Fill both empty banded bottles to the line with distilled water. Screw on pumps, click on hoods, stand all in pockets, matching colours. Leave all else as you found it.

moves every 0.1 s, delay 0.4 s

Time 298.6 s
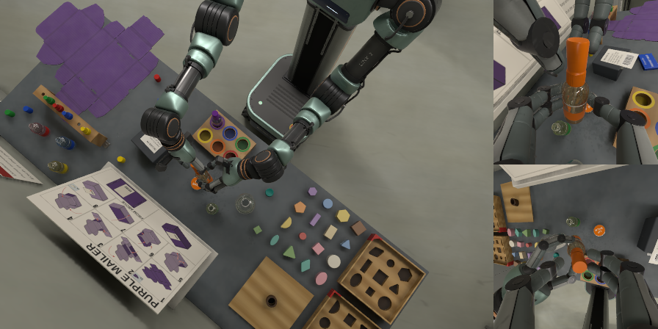C581 R464752289521594473423533555034t500474645i512525646m488525647e483710378 L471771284419559496517530594031t500523644i512475647m488476646e568755346

R500544515503500497500 L494543506508489505500
R502550515503500497500 L491546516509490506500
R502550516502500498500 L493544520510493508500
R503546516502501499500 L497540524511499509500
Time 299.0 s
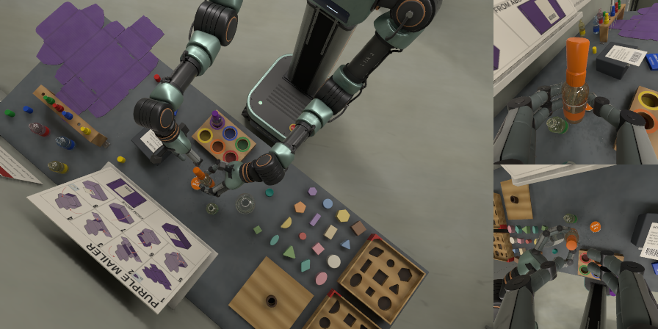C581 R462754295523594475424534555034t500474645i512525646m488525647e483716380 L472782281418556492508524597031t500523644i512475647m488476646e571756347

R503540514502501499500 L501535527510503511500
R503528510501500499500 L504524525507506511500
R502518507 L506516523505507510500
R501507504 L505505516503505508500
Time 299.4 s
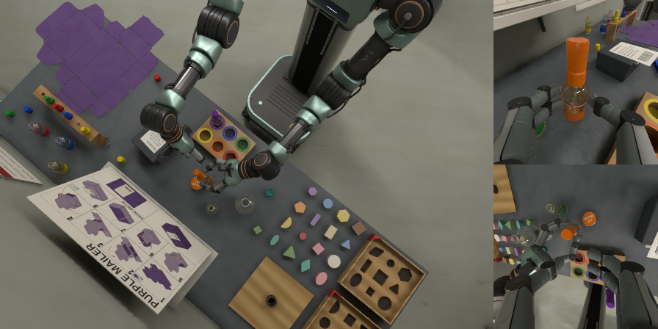C581 R463774301526594478425534557034t500474645i512525646m488525647e484727384 L468801289413549493497510599031t500523644i512475647m488476646e572759352

R500502503 L504503512502503506500
hold
hold
hold
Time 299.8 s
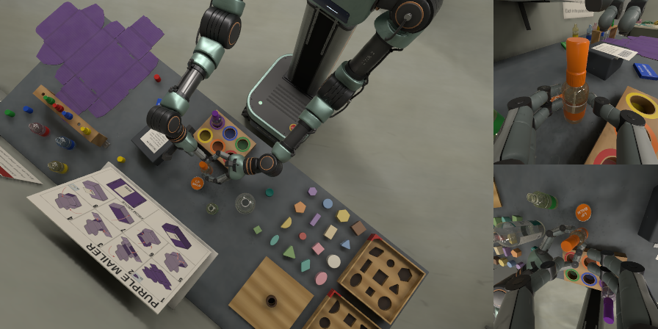C581 R463783303527594479426534557034t500474645i512525646m488525647e484731386 L469809297407537502504502600031t500523644i512475647m488476646e574760352

hold
hold
hold
hold
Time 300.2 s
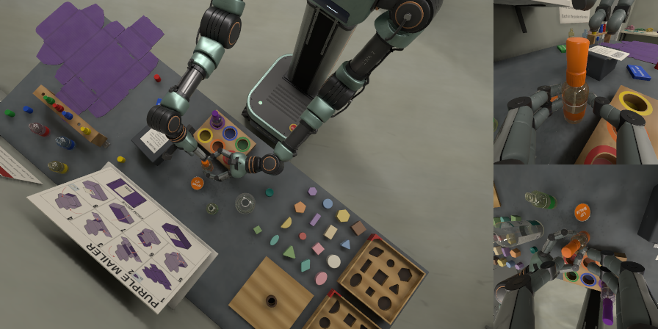C581 R463783303527594479426534557034t500474645i512525646m488525647e484731387 L470809299406534504505501600031t500523644i512475647m488476646e575760352

hold
hold
hold
hold
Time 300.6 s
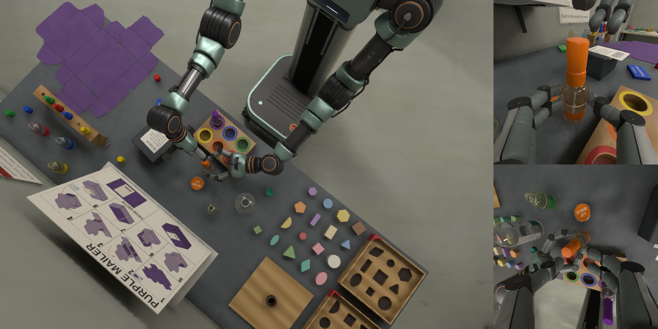C581 R463783303527594479426534557034t500474645i512525646m488525647e484731387 L470809299406534504505501600031t500523644i512475647m488476646e575760352

hold
hold
hold
hold
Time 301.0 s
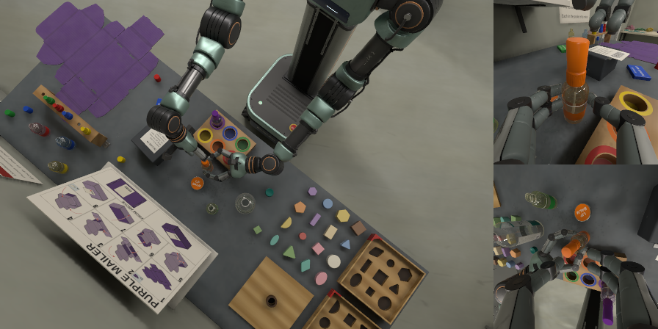C581 R463783303527594479426534557034t500474645i512525646m488525647e484731387 L470809299406534504505501600031t500523644i512475647m488476646e575760352

hold
L500500502
L500502501500500499500
L500504501
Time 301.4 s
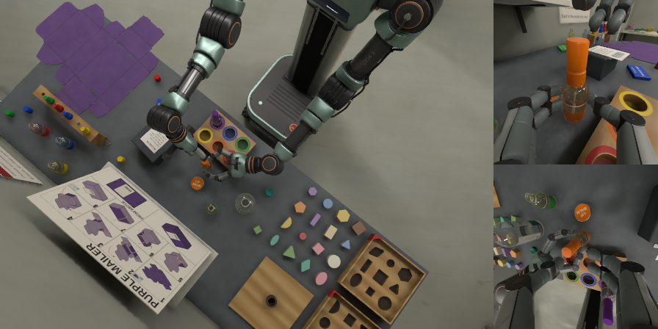C581 R463783303527594479426534557034t500474645i512525646m488525647e484731387 L470809299406534504505501600031t500523644i512475647m488476646e575760352

L500504501
L501504501
L501504501
L501504501
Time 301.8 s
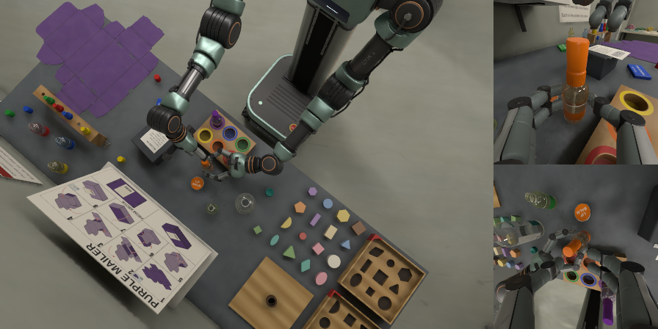C581 R463783303527594479426534557034t500474645i512525646m488525647e484731387 L470810299406535504505501600031t500523644i512475647m488476646e574760351

L501498501
hold
hold
hold
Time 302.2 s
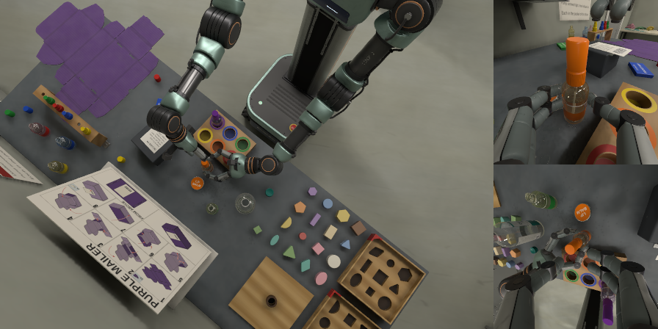C581 R463783303527594479426534557034t500474645i512525646m488525647e484731387 L469812299406534504505501600031t500523644i512475647m488476646e574759350

hold
hold
hold
hold
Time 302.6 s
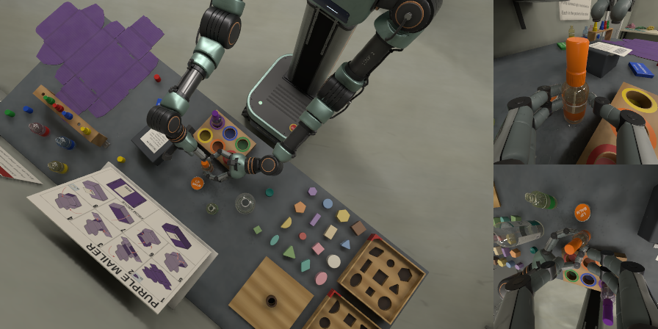C581 R463783303527594479426534557034t500474645i512525646m488525647e484731387 L469812298406535504505501600031t500523644i512475647m488476646e574759350

R500504501
R500509500
R500511500
R500510501
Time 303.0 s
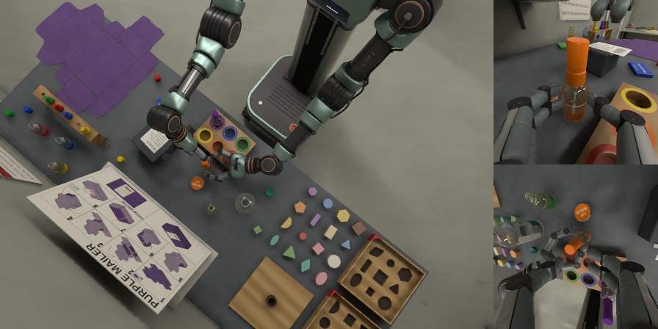C581 R463783303527594479426534557034t500474645i512525646m488525647e484731387 L470812299406535504505501600031t500523644i512475647m488476646e574759350

R500509502
R501508501
R501506501
R501505502
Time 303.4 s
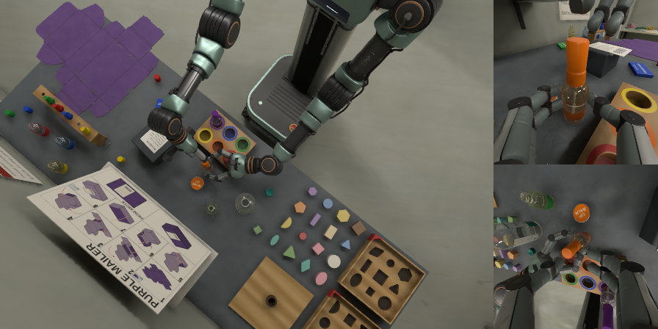C581 R463788303527594479426534557034t500474645i512525646m488525647e483730386 L469812299406535504505501600031t500523644i512475647m488476646e574759350

R501503502
hold
hold
hold
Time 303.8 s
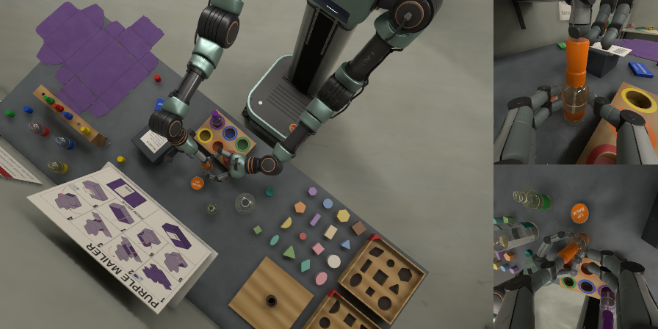C581 R462791303527594479426534557034t500474645i512525646m488525647e483729386 L469812299406535504505501600031t500523644i512475647m488476646e574759350

hold
Rt500501500
R501501502
R501504503
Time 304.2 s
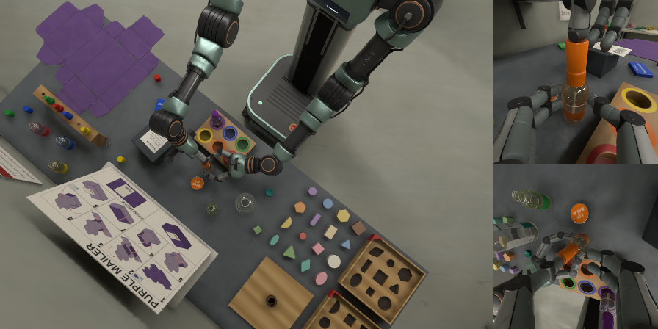C581 R463791303527594479426535557034t500473645i512525646m488525647e483729386 L470812299406535504505501600031t500523644i512475647m488476646e574759350

R500507503
R500509504t500502500
R500511504
R500513504t500505500
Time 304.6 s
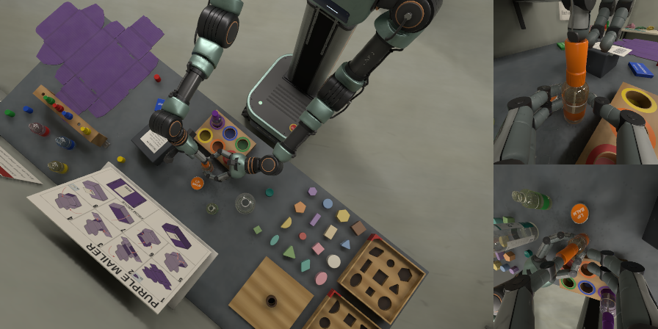C581 R463791302528594479426535557035t500473645i512525646m488525647e483729386 L470812299406535504505501600031t500523644i512475647m488476646e574759350

R500515504t500506500
R500517505t500507500
R500518506t500509500
R500519506t500510499
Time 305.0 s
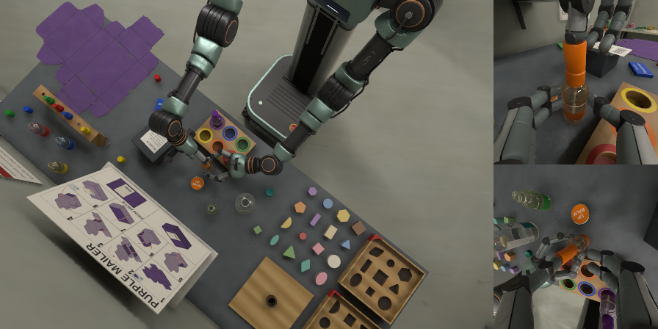C581 R462792302529593477426536556038t500470646i512525646m488525647e482728386 L470812299406535504505501600031t500523644i512474647m488476647e573759350

R500519505t500512499
R500520505t500513499
Rt500515499
Rt500516499
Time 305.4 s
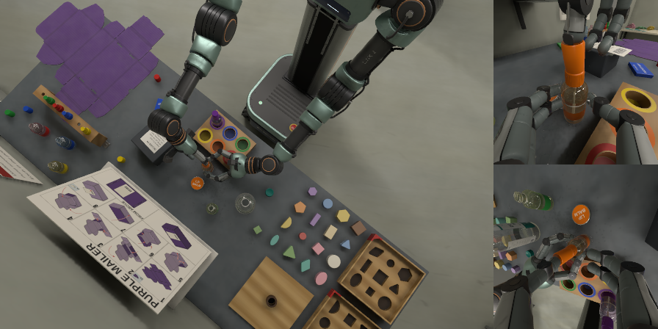C581 R462793302530592476426538555040t500468646i512525646m488525647e481727386 L470812299406535504505501600031t500522644i512474647m488475647e573759349

Rt500517498
Rt500518498
Rt500518498
Rt500519498
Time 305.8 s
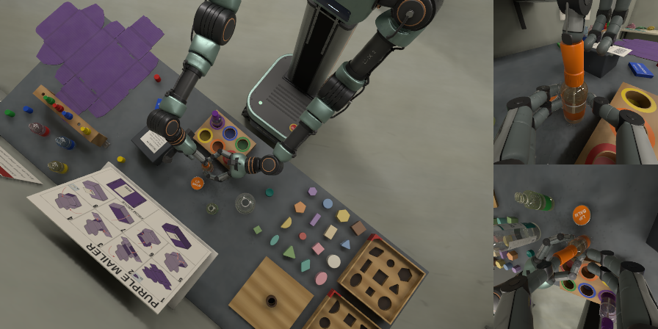C581 R462793302531592476426539555039t500468646i512525646m488525647e480726385 L470812299406535504505501600031t500522644i512473647m488475647e573758349

Rt500519497
R500521507t500520497
R500522507
Rt500520496 L500499501
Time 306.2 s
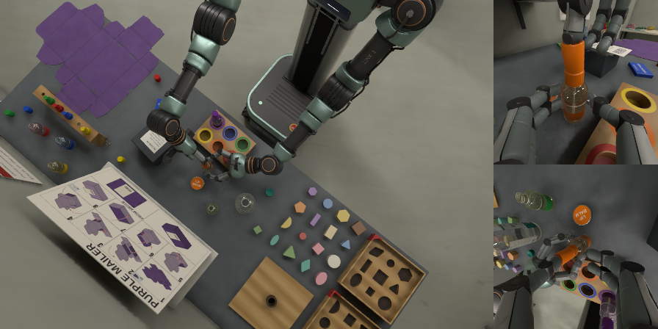C581 R462792302531592475426539555038t500470646i512525646m488525647e480725385 L470812299406535504505501600031t500522644i512474647m488475647e573758349

R500523507
R499524507t500520496
R499525507
R499526507t500520496
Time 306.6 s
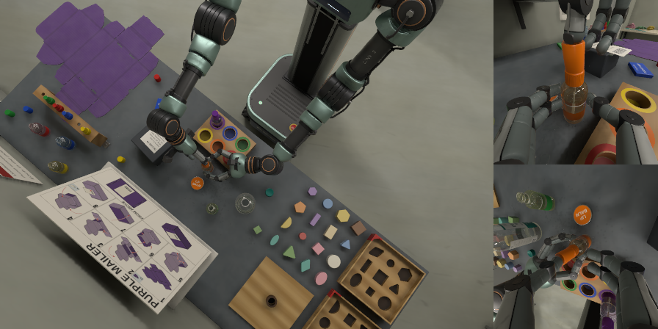C581 R462792302531592475426540555036t500472646i512525646m488525647e480726385 L470812299406535504505501600031t500522644i512474647m488475647e573758349

R499527508
hold
hold
R499527507t500521496
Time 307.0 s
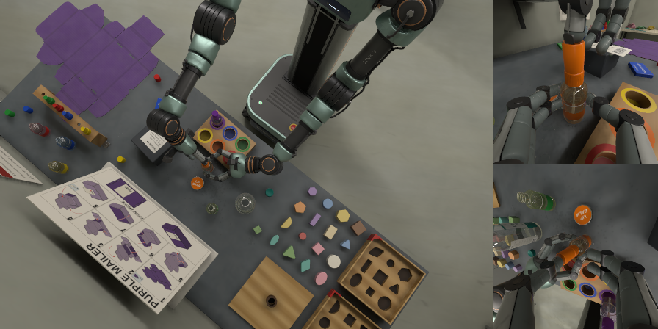C581 R462792302531592475426540555035t500473646i512525646m488525647e479725385 L470812299406535504505501600031t500521644i512473647m488475647e573758349

hold
hold
Rt500522495
hold
